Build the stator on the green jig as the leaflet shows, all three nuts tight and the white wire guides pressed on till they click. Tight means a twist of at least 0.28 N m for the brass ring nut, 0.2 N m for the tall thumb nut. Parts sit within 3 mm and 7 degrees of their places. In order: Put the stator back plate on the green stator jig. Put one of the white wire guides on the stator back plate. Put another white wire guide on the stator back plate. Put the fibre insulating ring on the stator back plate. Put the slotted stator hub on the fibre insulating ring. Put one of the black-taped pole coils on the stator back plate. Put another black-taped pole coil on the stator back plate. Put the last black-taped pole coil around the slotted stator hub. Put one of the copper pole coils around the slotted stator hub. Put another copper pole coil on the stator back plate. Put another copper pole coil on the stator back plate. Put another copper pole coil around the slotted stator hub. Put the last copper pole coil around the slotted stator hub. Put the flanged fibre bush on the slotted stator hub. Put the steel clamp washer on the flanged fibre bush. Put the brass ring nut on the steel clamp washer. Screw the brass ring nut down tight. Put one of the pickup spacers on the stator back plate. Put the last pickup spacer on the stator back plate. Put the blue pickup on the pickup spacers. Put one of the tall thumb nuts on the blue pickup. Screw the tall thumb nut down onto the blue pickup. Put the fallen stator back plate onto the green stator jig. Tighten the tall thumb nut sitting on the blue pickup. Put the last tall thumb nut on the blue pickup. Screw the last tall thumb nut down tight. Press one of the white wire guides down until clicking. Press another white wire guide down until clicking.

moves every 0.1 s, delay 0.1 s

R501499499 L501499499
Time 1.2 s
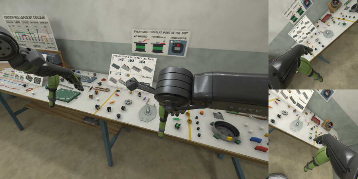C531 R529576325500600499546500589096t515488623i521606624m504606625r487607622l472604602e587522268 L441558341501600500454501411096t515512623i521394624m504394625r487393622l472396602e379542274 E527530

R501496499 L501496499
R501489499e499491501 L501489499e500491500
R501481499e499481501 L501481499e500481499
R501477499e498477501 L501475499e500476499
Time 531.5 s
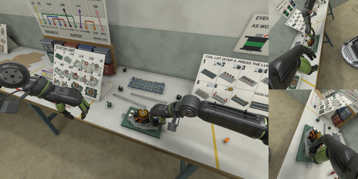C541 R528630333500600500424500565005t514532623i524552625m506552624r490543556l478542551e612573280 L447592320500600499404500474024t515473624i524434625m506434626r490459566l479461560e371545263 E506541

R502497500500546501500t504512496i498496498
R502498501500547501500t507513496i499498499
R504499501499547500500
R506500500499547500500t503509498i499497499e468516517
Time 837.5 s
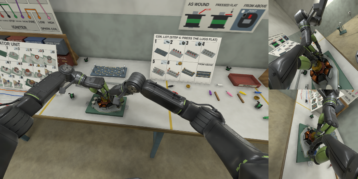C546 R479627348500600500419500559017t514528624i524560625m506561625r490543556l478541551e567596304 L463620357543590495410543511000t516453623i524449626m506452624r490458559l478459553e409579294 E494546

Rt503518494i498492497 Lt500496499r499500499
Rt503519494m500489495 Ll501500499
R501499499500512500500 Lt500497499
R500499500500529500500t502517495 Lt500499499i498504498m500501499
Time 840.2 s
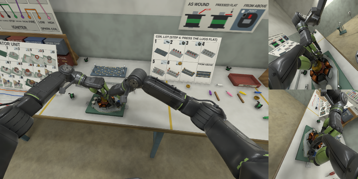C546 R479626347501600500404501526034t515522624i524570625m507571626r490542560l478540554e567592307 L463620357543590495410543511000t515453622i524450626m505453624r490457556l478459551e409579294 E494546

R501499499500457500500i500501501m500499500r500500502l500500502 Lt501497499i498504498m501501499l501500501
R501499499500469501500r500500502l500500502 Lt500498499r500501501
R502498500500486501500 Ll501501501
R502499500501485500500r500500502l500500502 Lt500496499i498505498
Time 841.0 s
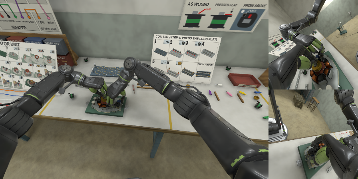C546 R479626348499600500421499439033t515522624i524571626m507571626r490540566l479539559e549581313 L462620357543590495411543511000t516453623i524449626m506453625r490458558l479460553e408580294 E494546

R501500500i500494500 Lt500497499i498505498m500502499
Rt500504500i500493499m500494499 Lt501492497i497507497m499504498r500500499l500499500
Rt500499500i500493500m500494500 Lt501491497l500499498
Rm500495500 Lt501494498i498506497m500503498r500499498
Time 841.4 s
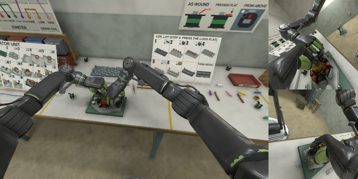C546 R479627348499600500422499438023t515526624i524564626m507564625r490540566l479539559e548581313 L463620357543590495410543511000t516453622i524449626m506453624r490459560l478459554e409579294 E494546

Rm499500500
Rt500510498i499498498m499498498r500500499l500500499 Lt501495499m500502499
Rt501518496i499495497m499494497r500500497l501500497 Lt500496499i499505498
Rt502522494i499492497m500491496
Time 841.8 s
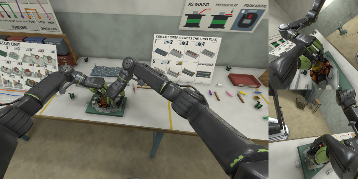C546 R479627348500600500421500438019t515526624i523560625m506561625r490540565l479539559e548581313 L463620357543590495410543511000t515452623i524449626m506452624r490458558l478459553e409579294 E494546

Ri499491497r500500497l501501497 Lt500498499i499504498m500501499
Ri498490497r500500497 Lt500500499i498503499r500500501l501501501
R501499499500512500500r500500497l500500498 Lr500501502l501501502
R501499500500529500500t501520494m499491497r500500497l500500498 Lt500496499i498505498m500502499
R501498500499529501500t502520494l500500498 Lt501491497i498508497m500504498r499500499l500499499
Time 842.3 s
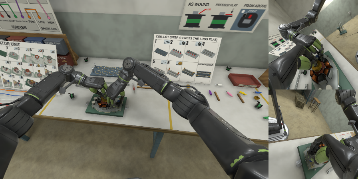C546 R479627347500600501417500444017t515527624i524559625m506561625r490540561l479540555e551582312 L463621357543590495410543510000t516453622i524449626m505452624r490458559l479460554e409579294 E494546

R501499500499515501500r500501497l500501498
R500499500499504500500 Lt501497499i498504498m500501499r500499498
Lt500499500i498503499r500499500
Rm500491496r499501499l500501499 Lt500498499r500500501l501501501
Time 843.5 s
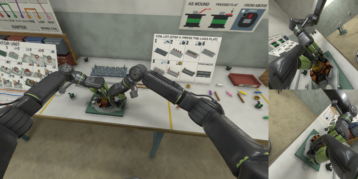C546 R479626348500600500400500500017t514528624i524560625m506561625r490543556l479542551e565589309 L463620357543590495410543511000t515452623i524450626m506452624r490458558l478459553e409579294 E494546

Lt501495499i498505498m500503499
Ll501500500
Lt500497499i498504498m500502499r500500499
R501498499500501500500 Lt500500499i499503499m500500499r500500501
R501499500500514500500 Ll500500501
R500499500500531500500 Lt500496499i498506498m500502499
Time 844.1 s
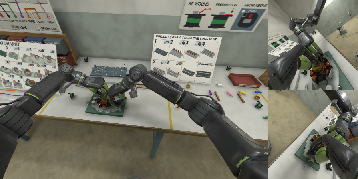C546 R479626347500600500400500503017t514528624i524560625m506561625r490543556l479542551e565589309 L463620357543590495410543511000t516452622i524449626m506452624r490458559l479459553e409579293 E494546

R501498500500527500500 Lt501491497i497508497m499505498r500500499l500500499
R500498499500511501500t504520494 Lt501492497m499504498r500499498l500499498
Lt501496499i498505498m500502499
Lr500500499
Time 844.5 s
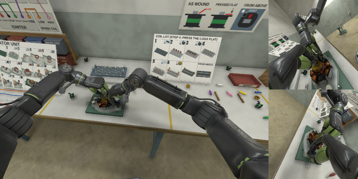C546 R479627348500600500405500532017t514528624i524560625m506561625r490543556l479542551e568591307 L463620357543590495410543511000t515452622i524449626m505452624r490458558l478459553e409579294 E494546

R501498499500501500500
R501498500500515500500 Lt500498499l501501501
R500499500500531500500 Lr500500501
R500498499500526500500
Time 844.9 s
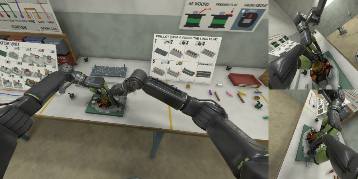C546 R479627348500600500412500547017t514528624i524560625m506561625r490543556l479542551e569592306 L463620357543590495410543511000t515452623i524449626m506452624r490458558l479459553e409579293 E494546

R500498499500511500500 Lt501496499
hold
hold
R500499500500517500500 Lt500498499
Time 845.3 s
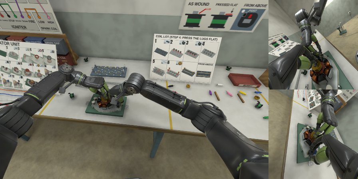C546 R479627348500600500421500561017t514528624i524559625m506561625r490543556l479542551e568594305 L463620357543590495410543511000t515452623i524449626m506452624r490458558l479460553e409579294 E494546

R500499500499532500500t506520494m500490495 Li499504498m500501499
R500498499500524500500 Lr500500501l500500501
R501498500500509500500 Lt501496499i498505498m500502499
R501499499500502500500 Lr499500500l500499500
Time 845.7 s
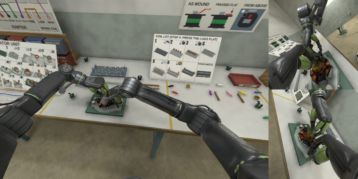C546 R479626348500600500443500582017t513528624i524559625m506561625r490543556l479542551e564597304 L463620357543590495410543511000t515452622i524449626m506452624r490458559l479460554e409579294 E494546

Ll500500499
Rt508520494 Lt500497499r500500499
Lt500498499i499505498m500502499
Ll501500500
Rt506513497i499494498m499493497 Lr500500501
R500498499t501503499i500499499m500498499 Lt500499499i498504498m500501499l500500501
R500497499500495500500t500498500i500502500m500501500
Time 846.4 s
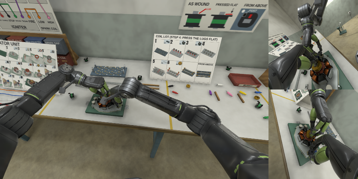C546 R479626348500600500443500582018t513528624i524559625m506561625r490543556l479542551e564597304 L463620357543590495410543511000t515452623i525450626m506452624r490458559l479459553e409579294 E494546

R500497499500478500500t500497500i500504500m500503500 Lt500497499m500502499
R501498499500463500500t501494500i500509500m500507500r500499501l500500501 Lt501492497i498507497m500504498r500500499
R501498499501458500500t502494500i500509500m500509500r500497503l500499502 Lr500500498l501499499
R502499499501457500500t502498500m500506500r500498506l501498505 Lt501496499i498505498m500502499
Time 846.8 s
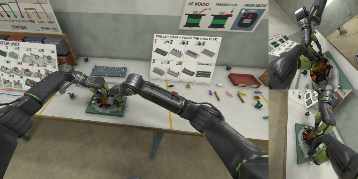C546 R479626348501600500421501561026t513524624i524564625m506566625r490543556l478542551e567594306 L463620357543590495410543511000t515452622i524450626m506452624r490458559l478459554e409579294 E494546

R501499499500457501500t501501500r500499506l500499503 Lt500498500i498503499m500501500l500500499
R500499499500456500500t501502500r500500503 Lt500499500r500500501l500501500
R500499498500456500500r500500502l500500502 Lt500498499l500501501
R501499498500462500500r500500502 Lm500501499r500500502
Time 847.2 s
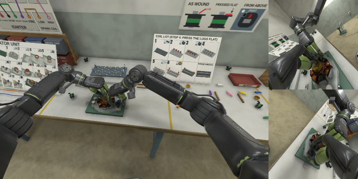C546 R479626348501600500400501500034t515522624i524570625m506571625r490540563l478540555e565588309 L463620357543590495410543511000t516452623i524449626m506452624r490458558l478459553e408579294 E494546

R502499500500479500500m500499500r500500502 Lt500497499i498505498
R502499500500488500500r500500502l500500502 Lt500496499m500502499r499500500
R502500499501477500500 Lt500495498i498506497r500500499
R500500498501469500500r500500501l500500502 Lt500497499i498505498l500499499
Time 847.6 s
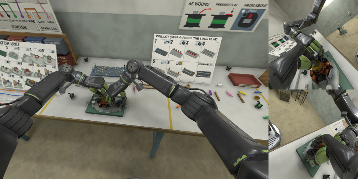C546 R480626348500600500408500462033t515522624i524570625m506571625r490540565l478540558e557584312 L463620357543590495410543511000t515452623i524449626m506452624r490458560l478460554e409579293 E494546

R498500498500481500500l501500502 Lt500498499i498504498m500501499
R498501499t500505500i500496500m500495500 Ll501500500
R501501499500501499500 Lt500497499i498505498
R501500499500501499500t500504500i500496500m500495500 Lt501496499m500502499
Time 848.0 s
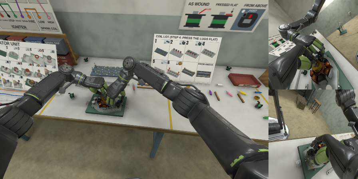C546 R479626348499600500422499438031t515524624i524569625m506569625r490540566l479539560e549580313 L463620357543590495411543511000t515452622i524449626m506452624r490458559l478459553e409579294 E494546

Rt500499500i500496500m500495500
Ri500496500m500495500
Ri500496500m500495500 Lt500497499
Ri500496500m500499500 Lm500501499
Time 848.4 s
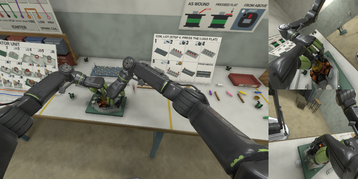C546 R479626348499600500422500438023t515525624i524563625m506562626r490540566l479539560e549580313 L463620357543590495410543511000t515452623i524449626m506452624r490458559l479459553e409579294 E494546

Ri500496500
Ri500495500
Rt501506499i499498499m500496498 Lm500502499
Rt501513497i498495498m500493497r500500497l500500498
Rt502520495i498492497m499490496
Rt502519495i498491497m499490496r500500497l500500497
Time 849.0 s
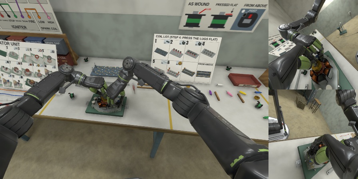C546 R479626348499600500421500438019t515527624i523560625m506561625r490540564l479539558e549580313 L463620357543590495410543511000t515452623i524449626m506452624r490458559l479459553e409579294 E494546

R501499500500506499500t502519495i499490497m499490496r500500497
R501499500500522500500m500490496r500500497l500500498
R501499500499532501500r500500497l500500498
R501498501499522501500t505520494i498493497r500500497l500501498
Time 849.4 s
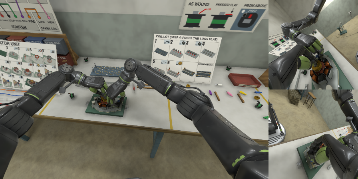C546 R479627347500600501411500455018t512527624i524558625m506561625r490540561l479540555e554583312 L463620358543590495410543510000t515452623i524449626m506452624r490458559l479459553e409579294 E494546

hold
Rt507520494m499488494r500501497l500501498
R501499501500501500500
Rt504513497i499495498m499492497r500500499
R501498500t500503500i500499500m500498500r500499501l500500501
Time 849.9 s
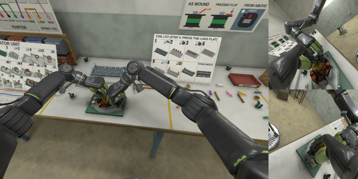C546 R479627347500600500406500467018t513527624i524559625m506561625r490541557l479541552e558585311 L463620358543590495410543511000t515452623i524449626m506452624r490458559l479459553e409579294 E494546

Rt499498500i500501500m501502500
R501498501t500497500i500503500m501503500r500500501
Rt501494500i500509500m500508500r500500501l500499501 Li499505498
Rt502495500i500511500m500509500r500500503l501498503
Rt502499500i499508500m500505499r500500504
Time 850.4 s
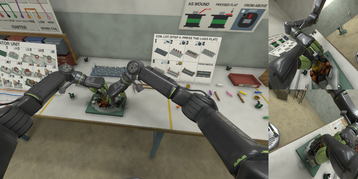C546 R479626348500600500406500467026t512523624i525563625m507566626r491540559l478541554e558585311 L463620357543590495410543511000t515452623i524450626m506452624r490458559l479459553e409579294 E494546

Ri499503500r500499503l501499503 Lt500499499i498503498m500501499
R501499499500494500500t501502500r500500502l500500502 Lr500500501l500500501
R501500499500476499500t501501500r500500502l500500502 Lt501497499i498504498m500502499
R500500498500467500500 Lt501492497i498507497m500504498r499500500l500500499
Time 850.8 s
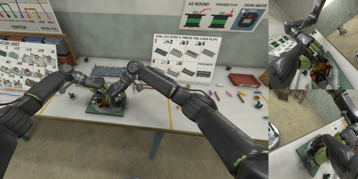C546 R479626348500600500407500464034t514522624i524571625m507571625r491539563l479539557e557585311 L463620357543590495410543511000t515453622i524450626m506452624r490458559l479459554e409579294 E494546

R498500497500479500500r499500502l500500502 Lt501493497i498506497m500503498r500500498
R498500498500495499500 Lt501496499i498505498m500501499
Rr500501501l500500502 Lm500502499
Rr500501501l500501502 Lt501494498l500499500
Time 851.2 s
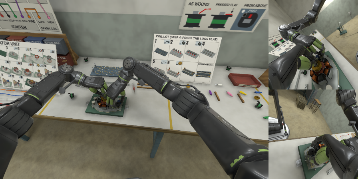C546 R480627348500600500421500438033t515523624i524571625m507571625r490539565l479539559e549581313 L463620357543590495411543511000t515452622i524450626m506452624r490458558l478459553e409579294 E494546

Lt501496499
Lm500501499
Rt500505500i500496500m500496500l500500499 Lt501497499
Li499504498r500500501l501501500
Rt500504500i500496500m500496500 Ll501501501
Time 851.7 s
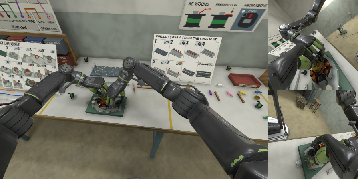C546 R479627348500600500421500438031t515524624i524570625m507570625r490540566l479539560e549581313 L463620357543590495410543511000t515452623i524450626m506452624r490458558l478459553e409579294 E494546

Rt500499500i500496500m500496500 Lm500502499
Ri500496500m500496500 Lm500501499
Ri500496500m500496500 Lt500498499
Ri500496500m500496500
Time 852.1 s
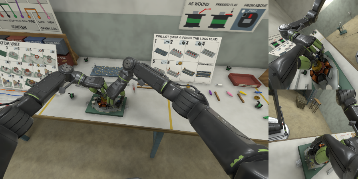C546 R479627348500600500421500438024t515525624i524564625m507564625r490540566l479539560e549581313 L463620357543590495410543511000t515452622i524450626m506452624r490458559l479460554e409579294 E494546

Ri500496500m500495500 Lt501497499m500502499
Ri500496500m499500500 Li498505498
Rt501508498i499497499m499497498
Rt502521495i498492497m499491496r500500497l500500498 Li498504498
Rt502524493i498490496m500489495
Ri498489496r500500497l501500497
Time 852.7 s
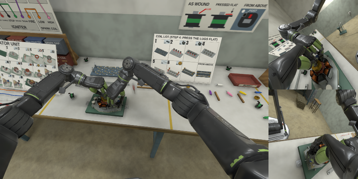C546 R479627348500600500421500438018t515527624i523560625m506561625r490540564l479539558e549581313 L463620357543590495410543511000t515452622i524450626m505452624r490458559l479460554e409579294 E494546

Rt503525491i498488495m499488495r500500497 Lt501496499i498505498r499500499l500500499
Rt503528490i498486495m499487494r500500497l501500498
R501499499500502500500t503530488i498486494m499486493r500500497l500500498
R501499499500507500500r500500497l500500498e507501500 Lt501497499
R501499499500511500500l500500498
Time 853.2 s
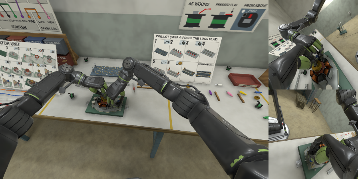C546 R479627347500600500420500440017t514528624i524559625m506560624r490540560l479540555e549581313 L463620357543590495410543511000t515452623i524450626m505452624r490458558l478460553e409579294 E494546

R501499500500513501500r500501497l500501498
R501499500499512501500
R501499500499507500500t507529489l500501498
hold
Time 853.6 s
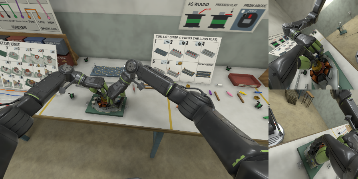C546 R479627347500600500411500454017t511529623i524559624m506562625r490541557l479541552e555584312 L463620357543590495410543511000t515452623i524450626m505452624r490458558l478460553e409579294 E494546

Rt509529489m499484493r499501499l500501499
R500499500500501500500
hold
Rt510529489r500502499
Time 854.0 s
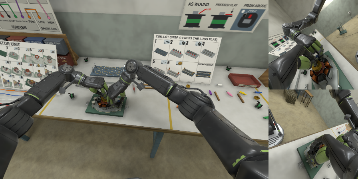C546 R479627347500600500411500455017t511528624i524559624m505561625r490542556l478542551e555584312 L463620357543590495410543511000t515452623i524450626m505452624r490458558l478460553e409579294 E494546

R501499500500503500500
R501498500500510500500
R501498500500513500500
R500499500500509500500
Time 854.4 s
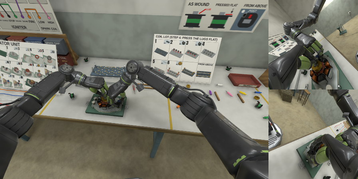C546 R480627347500600500407500463016t515529624i524559624m505561625r490543556l478542551e557584312 L463620357543590495410543511000t515452623i524450626m505452624r490458558l478460553e409579294 E494546

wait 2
R501498500
hold
Rt504529488i497488495m500484492
R501499501500503501500
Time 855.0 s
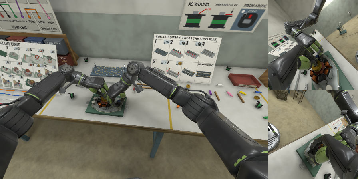C546 R479627347500600500405500468016t516529624i524558624m505562625r490543556l478542551e559585311 L463620357543590495410543511000t515452623i524450626m505452624r490458558l478460553e409579294 E494546

R500498501500510501500
R500498501500514500500
R500498501501509500500
hold
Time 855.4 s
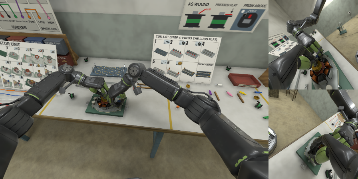C546 R479627347500600499402500480016t514529624i523558624m505562625r490543556l478542551e561587310 L462620358543590495410543511000t515452623i524450626m505452624r490458558l478460553e409579294 E494546

hold
hold
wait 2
R500498501500508500500e506498500
R500498502500515500500
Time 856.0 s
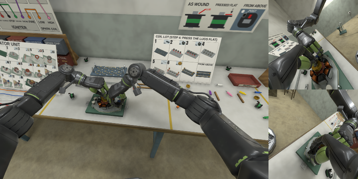C546 R479627347500600500402500483016t513529624i523558624m505562625r490543556l478542551e562587310 L463620358543590495410543511000t515452623i524450626m505452624r490458558l478460553e409579294 E494546

R501498502500511501500
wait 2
Rt506522493i498490496m500487494
Rt502508498i499497499m500496498
Rt500499500i500501500m500501500
Rt500497500i500503500m500503500
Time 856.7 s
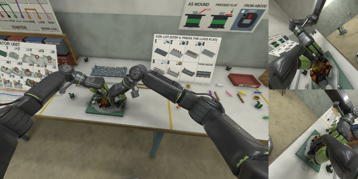C546 R479627347499600499400499495017t512528624i523559624m505562625r490543556l478542551e565588310 L463620358543590495410543511000t515452623i524450626m505452624r490458558l478460553e409579294 E494546

Rt500496500i500505500m500505500
Rt502494500i500509500m501507500r500498504l500498504
Rt502497500i500509500l500499503
Ri500505500r500498507l500498506
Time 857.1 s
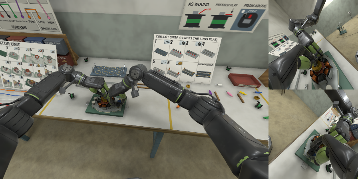C546 R479627348499600500400499495028t512524624i523566625m505568625r490542557l478541552e565587310 L463620357543590495410543511000t515452623i524450626m505452624r490458558l478460553e409579294 E494546

Rt501501501i500501501r500500504
Rr500500504l501499504
hold
Rt501500500r500500502
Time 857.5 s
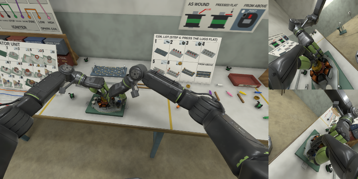C546 R479627348499600500400499495033t514523624i524571626m506570625r490541564l479539558e565587310 L463620357543590495410543511000t515452623i524450626m505452624r490458558l478460553e409579294 E494546

Rr500500502l500500501
hold
R501498499r500499501
R501497499500497499500
R500498499501482499500
R500500498501466500500
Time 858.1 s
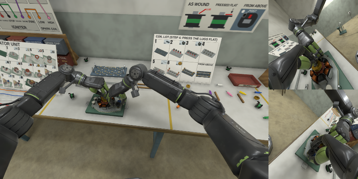C546 R479627348500600500400500493033t515523624i524570626m506570625r490540566l478539560e565587310 L463620357543590495410543511000t515452623i524450626m505452624r490458558l478460553e409579294 E494546

R500500498500460500500
R500499499500461500500
R499499498500476500500 Li499504498
R499500499500494499500 Lr500500501l500500501
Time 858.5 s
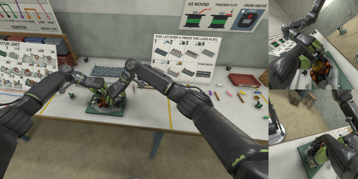C546 R480627348499600500418499443033t515523624i524570626m506570625r490540566l479539559e551581313 L462620357543590495410543511000t515452623i524450626m505452624r490458558l478460553e408579294 E494546

hold
Lt500499499m500501499
Lr500500501l501500501
Lt501498499
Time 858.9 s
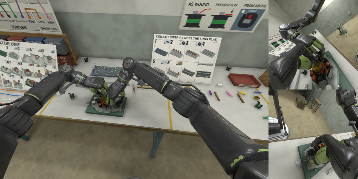C546 R479627348500600500421500438033t515523624i524570626m506570625r490540566l479539560e549580313 L463620357543590495410543511000t515452622i524450626m505452624r490458559l478460554e409579294 E494546

Rt500505500i500494500m501495500 Lt501495498i498505498m500503499l501500500
Lt501494498i498506498r500499498l500499499
Rt500505500i500494500m500495500 Ll500499498
Rt500499500i500494500m500495500 Lt501495499i498505498
Rt500499500i500494500m500495500 Lt501497499i498504498m500502499
